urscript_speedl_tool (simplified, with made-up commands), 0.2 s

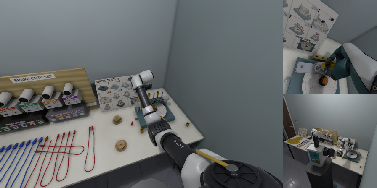R 28 493 636, 3 100 -1, 5 1 100, 10, tips 15 30 125, 15 64 125, 7 45 63, -10 43 56, -22 42 51. Base. Camera 736, 0 62 78, 100 0 0

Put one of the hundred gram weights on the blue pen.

speedl(in_tool([0.006, 0.005, 0.024, 0.00, 0.00, 0.00]), a=5)
rq_move(255)
set_thumb([0.000, 0.000, 0.000])
set_index([0.000, 0.000, 0.000])
set_middle([0.000, 0.000, 0.000])
set_ring([0.000, 0.000, 0.000])
set_little([0.000, 0.000, 0.000])
set_base([0.000, 0.000, 0.00])
